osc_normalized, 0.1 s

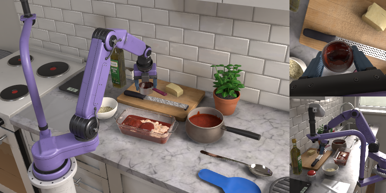R 428 350 112, 8 28 -96, 97 -25 0, 68. Camera 147 -872 869, 18 82 -54, 97 -25 -5

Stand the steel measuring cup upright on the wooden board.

[0.038, 0.150, -0.024, 0.045, -0.013, -0.041, -0.25]
